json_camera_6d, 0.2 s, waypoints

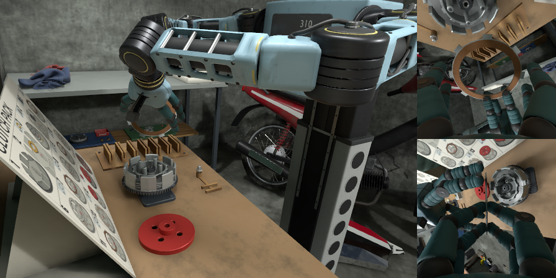R -136 -107 723, 5 92 -39, -12 39 91, 0, tips 19 -6 130, 19 6 130, -19 6 130, -19 -6 130. L -131 -64 687, -12 40 91, -93 -36 3, 112, tips 19 66 131, 19 -65 131, -19 -66 131, -19 66 131. Base. Camera 391, 6 -93 -37
{"right": {"position": [-0.136, -0.107, 0.723], "rotation": [-0.991, -0.006, -0.132, -0.124, 0.388, 0.913], "gripper": 0.000, "thumb": [0.019, -0.006, 0.130], "index": [0.019, 0.006, 0.130], "middle": [-0.019, 0.006, 0.130], "ring": [-0.019, -0.006, 0.130]}, "left": {"position": [-0.131, -0.064, 0.687], "rotation": [-0.341, 0.844, -0.414, -0.932, -0.360, 0.034], "gripper": 0.112, "thumb": [0.019, 0.066, 0.131], "index": [0.019, -0.065, 0.131], "middle": [-0.019, -0.066, 0.131], "ring": [-0.019, 0.066, 0.131]}, "base": [0.000, 0.000, 0.000]}

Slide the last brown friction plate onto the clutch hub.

{"right": {"position": [-0.136, -0.107, 0.723], "rotation": [-0.991, -0.006, -0.131, -0.124, 0.388, 0.913], "gripper": 0.000, "thumb": [0.019, 0.014, 0.118], "index": [0.019, -0.027, 0.106], "middle": [-0.019, -0.026, 0.106], "ring": [-0.019, 0.026, 0.106]}, "left": {"position": [-0.133, -0.059, 0.698], "rotation": [-0.346, 0.838, -0.422, -0.930, -0.367, 0.031], "gripper": 0.112, "thumb": [0.019, 0.066, 0.131], "index": [0.019, -0.065, 0.131], "middle": [-0.019, -0.065, 0.131], "ring": [-0.019, 0.065, 0.132]}, "base": [0.000, 0.000, 0.000]}
